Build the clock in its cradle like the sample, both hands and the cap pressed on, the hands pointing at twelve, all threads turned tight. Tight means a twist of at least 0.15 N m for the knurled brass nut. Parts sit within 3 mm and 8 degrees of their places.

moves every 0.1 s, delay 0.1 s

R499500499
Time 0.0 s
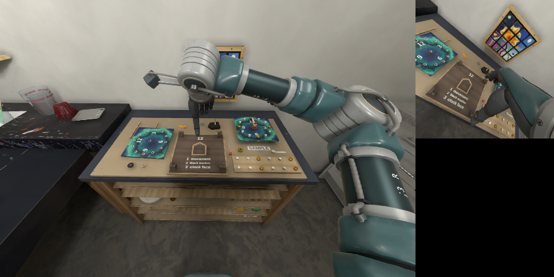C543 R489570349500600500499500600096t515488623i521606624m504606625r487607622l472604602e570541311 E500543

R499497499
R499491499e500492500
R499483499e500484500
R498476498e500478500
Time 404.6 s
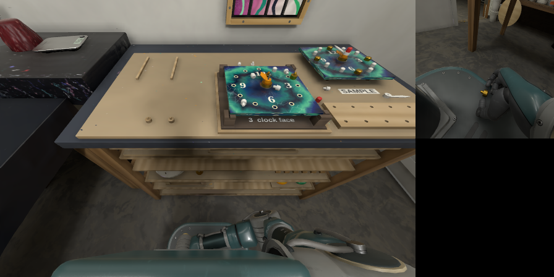C554 R458712213514591460406500467019t517523606i517570608m506543574r490540566l478538560e547637258 E500554

hold
hold
hold
hold
Re498499507
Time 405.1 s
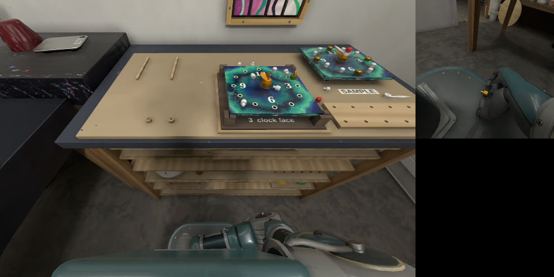C554 R458713213514591460406500467019t517523606i517570608m506543574r490540566l478538560e547637258 E500554

Re493495521
R499500500e487491532
Re483488536
Re480487534
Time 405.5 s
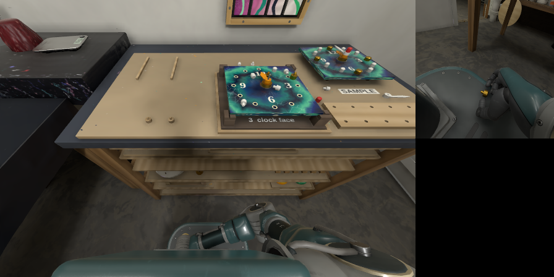C554 R458712213514591461406500467019t517523606i517570608m506543574r490540566l478538560e545635265 E500554

R500500500e478485532
R500500499499500500500e476484529
Re475484526
Re475485522
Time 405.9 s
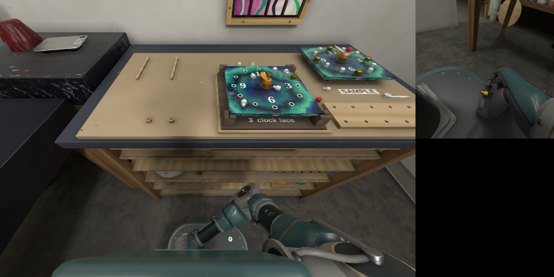C554 R458713213514591460406500467019t517523606i517570608m506543574r490540566l478538560e534628280 E500554

Re475485518
Re477486515
Re479488512
Rt500504500i500496500e483491508
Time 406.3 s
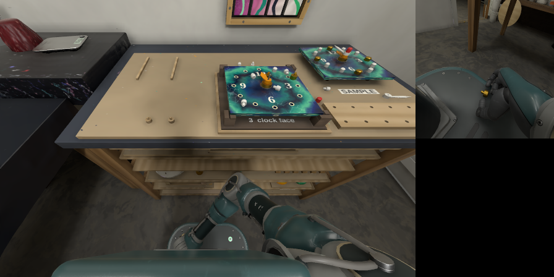C554 R458713213514591460406500467019t517523606i517570608m506543574r490540566l478538560e526623285 E500554

R499500500t500505500i500495500
R499500500500500499500i500495500
Ri501495500
R499501500i501495500
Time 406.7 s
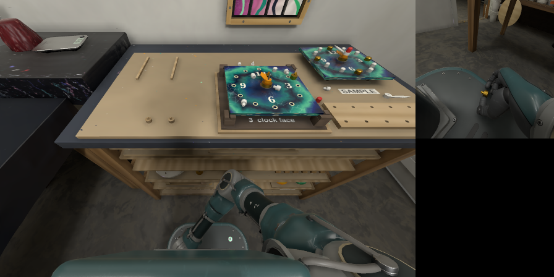C554 R458712213514591460406500467011t517528607i517566608m506543574r490540566l478538560e522621288 E500554

Rt501502500i501495500
Rt500503500i500495500
Rt500504500i500495500
Rt500500499i500499499
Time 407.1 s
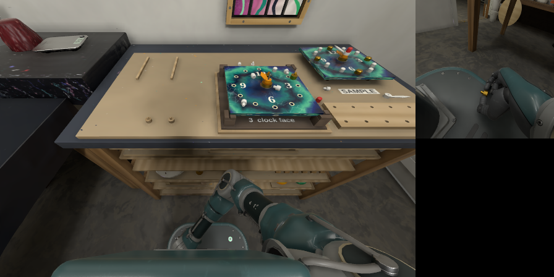C554 R458713213514591460406500467006t517530607i518560609m506543574r490540566l478538560e521620288 E500554

R500500500t500501499i500497498m500500499r500500499l501501499
Rt501504498i501495497m500500497r500500497l501500497
Rm500500497l501500497
Rt500505498i501495498m500500497r500500497l501500497
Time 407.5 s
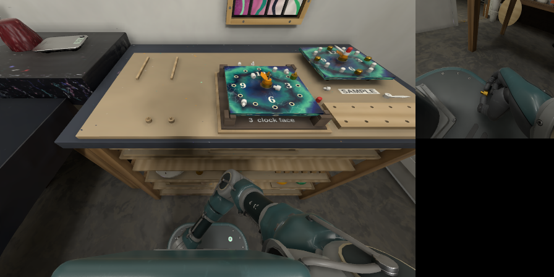C554 R458713214514591460406500467005t518531606i518559608m506543572r490540564l479539558e521620288 E500554

Ri501494498m500500497r500500497l501501497
Rm500500497r500500497
Rm500500497r500500497l500500498
Ri501494497m500500497r500500497l500500498
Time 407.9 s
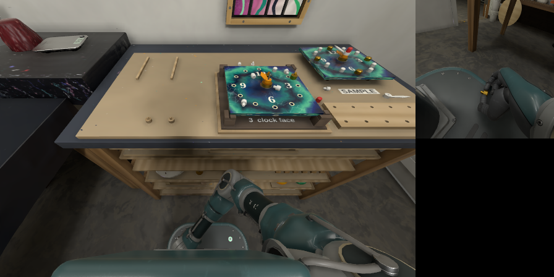C554 R458713214514591460406500467004t518532606i518559608m506543568r490540561l479540554e521620288 E500554

hold
Rm500500497r500501498l500501498
hold
R500499500e505502499
R500498500m500501499r499501499l500501499e507503498
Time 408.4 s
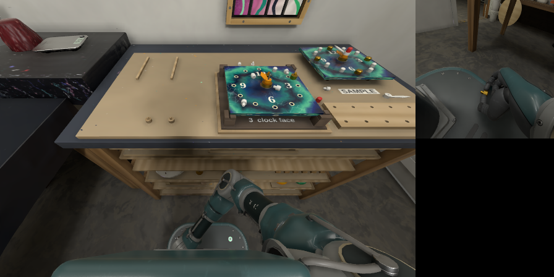C554 R458713214514591460406500467004t518532607i518559608m506544564r491541557l479540552e521620288 E500554

R500497499e507503499
R500497499e506502499
R500496499m500501499r500501499l500501500e506502499
R500497500e506502499
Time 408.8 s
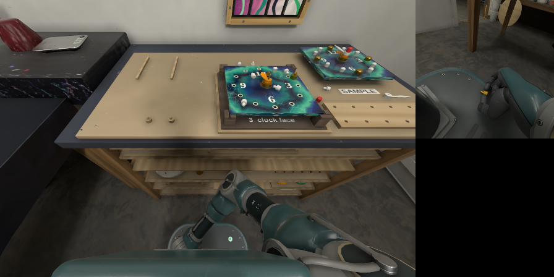C554 R458711214514591460406500467005t518532607i518559609m506545563r490542556l478542551e524622287 E500554

hold
R499499500
hold
hold
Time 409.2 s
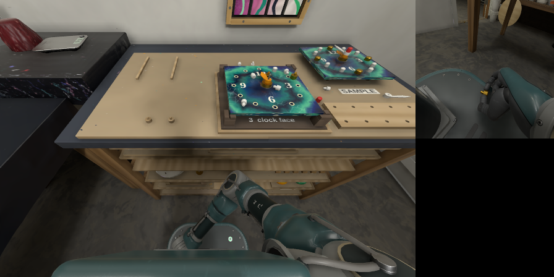C554 R458711214514591460406500467005t518532607i518559609m506545562r490542556l478542551e525622287 E500554

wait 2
Re511507493
Re521513486
Re527516481
Re527517477
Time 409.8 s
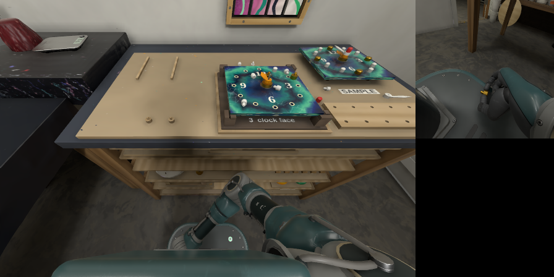C554 R458710214514591460406500467005t518532607i518559609m506545562r490542556l478542551e529624284 E500554

R500501500e527517473
Re525516470
Re523515467
R500501500501500501500e521514464
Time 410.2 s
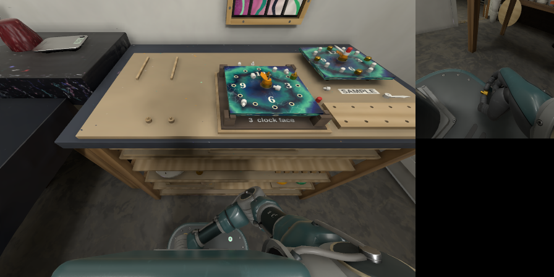C554 R458711213514590460406500467005t518532607i518559609m506545562r490542556l478542551e542633271 E500554

Re519513462
Re512509471
R500500500
hold
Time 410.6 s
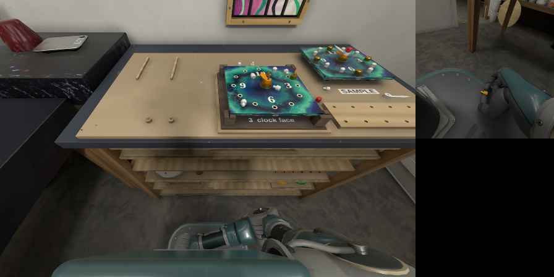C554 R458711214514591460406500467005t518532607i518559608m506545562r490542556l478542551e547636260 E500554

hold
hold
hold
R500497500
R500493500e500494499
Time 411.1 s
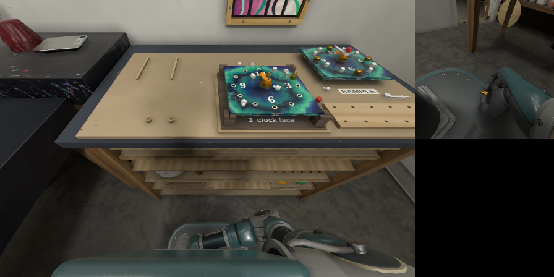C554 R458710214514591460406500467005t518532607i518559608m506545562r490542556l478542551e547636260 E500554

R500490500500500499500e499489499
R499487500e498484499
R499484499e499482500
R500479499e500479500
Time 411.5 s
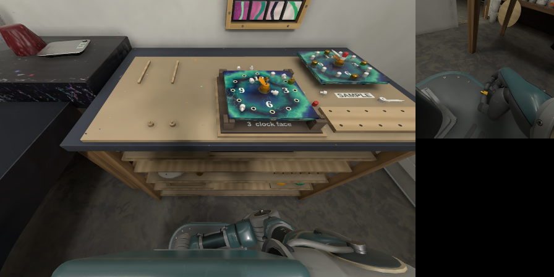C554 R458711214514591460406500467005t518532607i518559608m506545562r490542556l478542551e547637260 E500554

R500476500e501478500
R500474500e502477501
R500474500i501493496r500501500e502478501
R500477500e501478500
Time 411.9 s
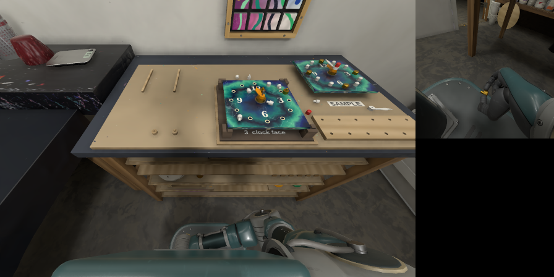C554 R458709213514591460406500467005t518532607i518559608m506545562r490542556l478542551e548637260 E500554

R500478500e500478500
R499478499e500478500
R499478500e500478500
R500478500e500478500
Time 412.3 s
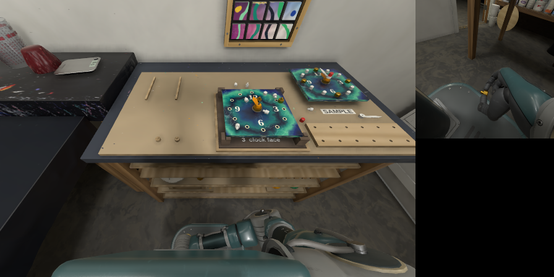C554 R458709214514591460406500467005t518532607i518559608m506545562r490543556l478542551e548636260 E500554

R500479500e500478500
R500479500e500478500
R499479500e500478500
R500479499e500478500
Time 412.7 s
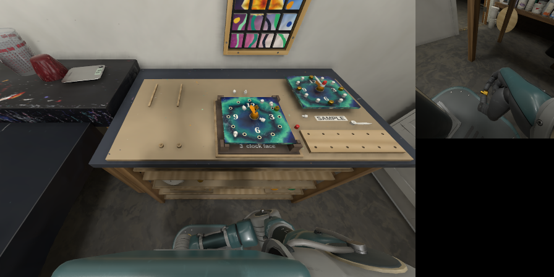C554 R458709214514591460406500467005t518532607i518559608m506545562r490543556l478542551e548637260 E500554

R500478499e500478500
R500478500e500478500
R499479500e500478500
R500478500e500478500
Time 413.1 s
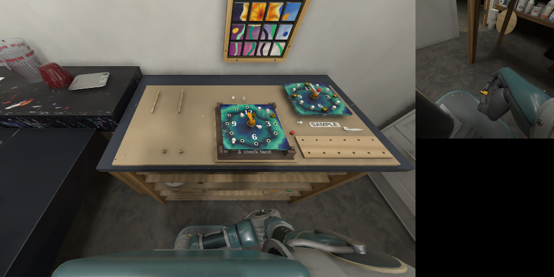C554 R458709214514591460406500467005t518532607i518559608m506545562r490543556l478542551e548636260 E500554

R499478500e500478500
R500479500e500478500
R500478500e500478500
R500478499e500478500
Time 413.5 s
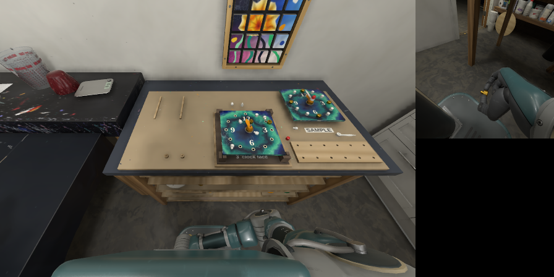C554 R458709214514591460406500467005t518532607i518559608m506545562r490543556l478542551e548637260 E500554

R499479500e500478500
R499479500e500478500
R499479500e500478500
R500478499t499503499e500478500
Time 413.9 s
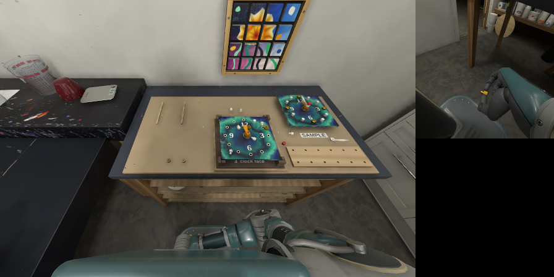C554 R458709214514591460406500467005t518532607i518559608m506545562r490543556l478542551e548637260 E500554

R500478499e500478500
R500478500e500478500
R499479500e500478500
R499478500e500478500
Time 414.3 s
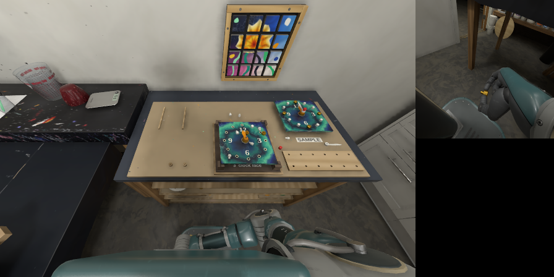C554 R458709214514591460406500467005t517532607i518559608m506545562r490543556l478542551e548637260 E500554

R499479500e500478500
R500479500e500478500
R500478499e500478500
R500478499e500478500
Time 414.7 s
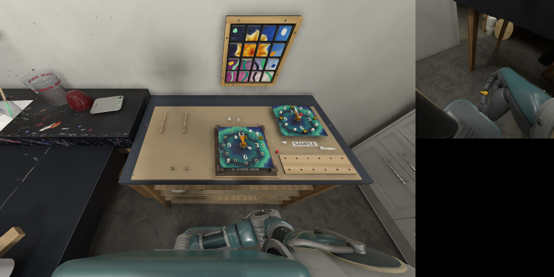C554 R458709214514591460406500467005t517532607i518559608m506545562r490543556l478542551e548636260 E500554

R499478500e500478500
R499479500e500478500
R499480500e499478500
R500484499e498478499
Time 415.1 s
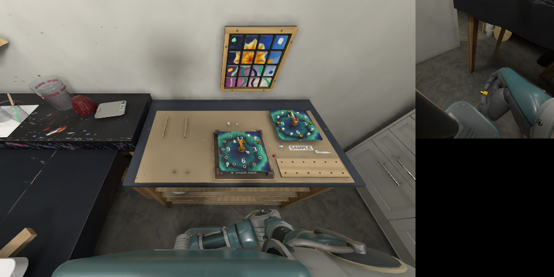C554 R458709214514591460406500467005t517532607i518559608m506545562r490543556l478542551e548637260 E500554

R500488500e498483499
R499492500e499490500
R499495500e500496500
Re501499500
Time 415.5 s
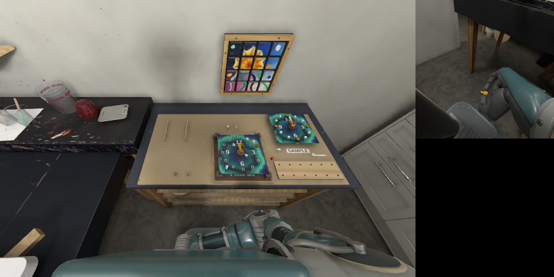C554 R458711214514591460406500467005t517532607i518559608m506545562r490543556l478542551e547636259 E500554

hold
hold
hold
R496492508
R492483518
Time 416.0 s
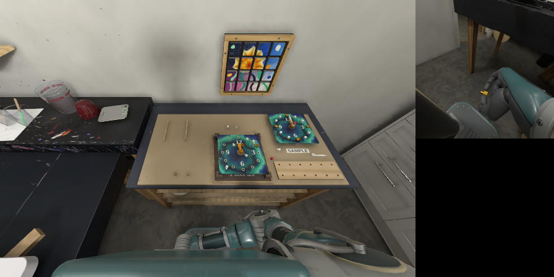C554 R457710215514591460406500467005t517532607i518559608m506545562r490543556l478542551e547636260 E500554

R488476527
R486473530500499500500
R485470532
R486469532500499500500
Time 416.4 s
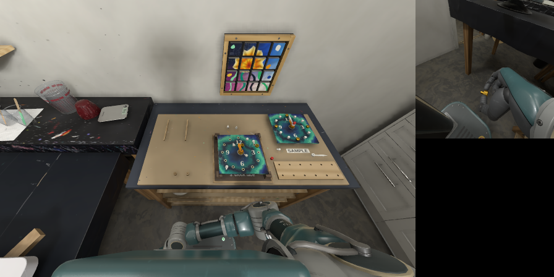C554 R452699226514591460406500466005t517532607i518559608m506545562r490543556l478542551e545634268 E500554

R488468531500499500500
R489467530500498500500
R490465529501497501500
R491464529502497501500e493485527
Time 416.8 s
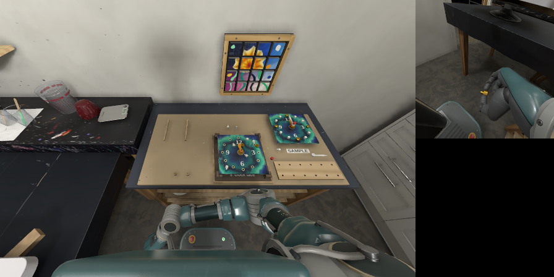C554 R448685239515591461407500464005t517532607i518559608m506545562r490543556l478542551e543629277 E500554

R492464528502497500500
R493463527501497500500
R494463527501497501500
R496463528502497501500
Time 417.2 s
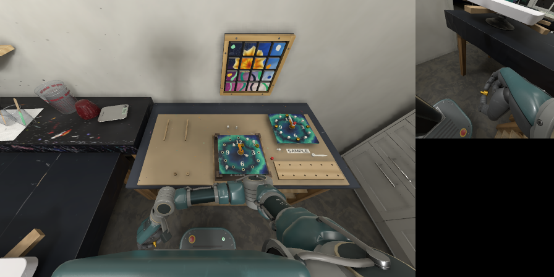C554 R445672249515592464408500461005t517532607i518559608m506545562r490543556l478542551e541624285 E500554

R499463528503496501500
R501464528504496501500
R504465529505495502500
R507466530506495503500
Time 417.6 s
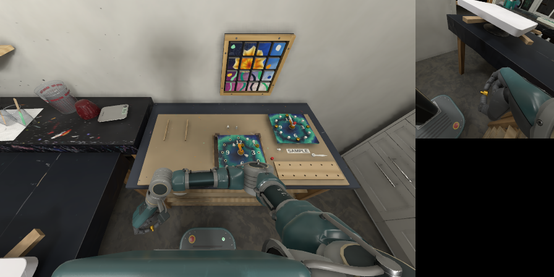C554 R446655263515594470411500455005t517532607i518559608m506545562r490543556l478542551e541615296 E500554

R510468531506495504500
R512470531506495504500
R515474533507494504500
R517478534507492504500
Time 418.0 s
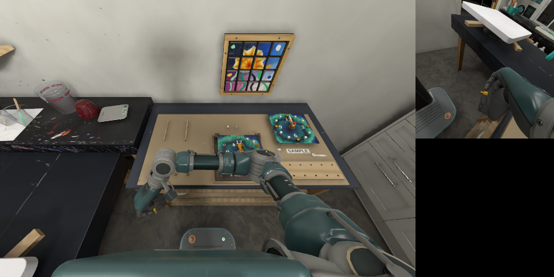C554 R450643277511597480414499448005t517532607i518559608m506545562r490543556l478542551e545607303 E500554

R521484535507489505500t501504497
R523490536507486506500
R526496536507484507500
R527499536507484507500
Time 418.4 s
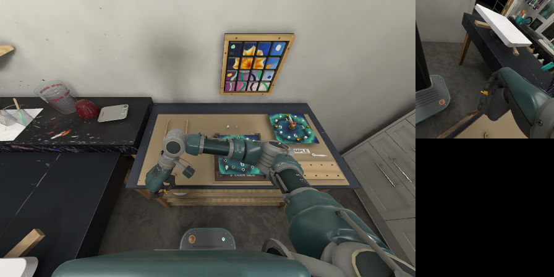C554 R460638292505599491425498433005t518532607i518559608m506545562r490543556l478542551e553601306 E500554

R527502536507484507500
R527502536507484507500
R527504536507484507500e518490501
R527505536508485507500e517490500
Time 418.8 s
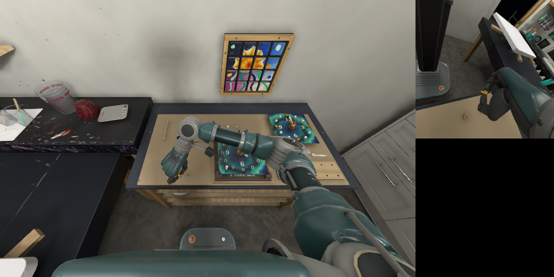C554 R471639308495600500443497418005t518532607i518559608m506545562r490543556l478542551e561597306 E500554

R526510535507485507500e514493499
R525515534506486507500
R524520531504489505500
R521523528503492504500
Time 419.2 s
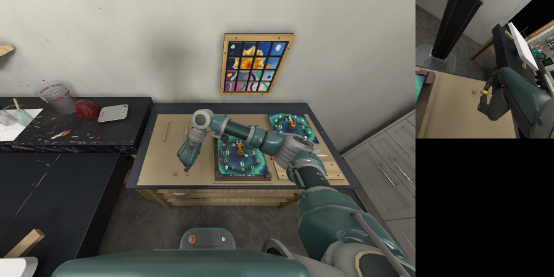C554 R481645322485599506459499409005t518532607i518559608m506545562r490543556l478542551e566596305 E500554

R517523523502494503500
R513521519502495502500
R509516513501497501500
R506511508501498501500
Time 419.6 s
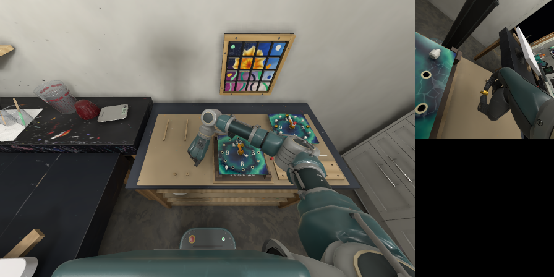C554 R487653330481598506466500406005t518532607i518559608m506545562r490543556l478542551e566597304 E500554

R503506504
hold
hold
hold
Rt499503498
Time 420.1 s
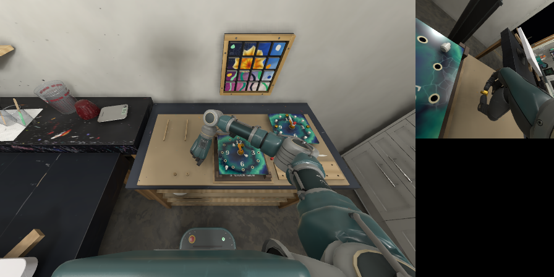C554 R488655332480598507467500406005t518532607i518559608m506545562r490543556l478542551e565598304 E500554

hold
R499499499
hold
hold
hold
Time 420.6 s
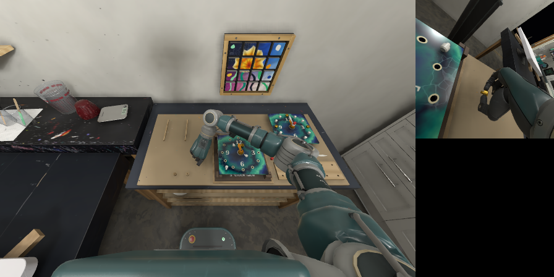C554 R488655332480598507467500406005t517532607i518559608m506545562r490543556l478542551e565598304 E500554

R498499499
hold
hold
R499499499
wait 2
R499501499
R499503499
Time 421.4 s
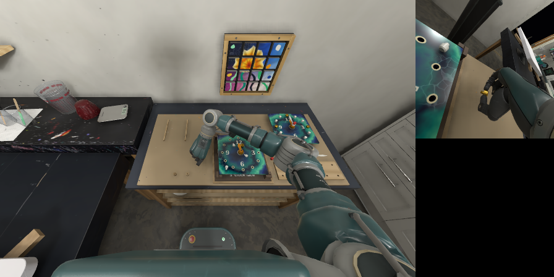C554 R488655332480598507467500406005t517532607i518559608m506545562r490543556l478542551e565598304 E500554

R499505499
R499506499
R499506499
R499506498
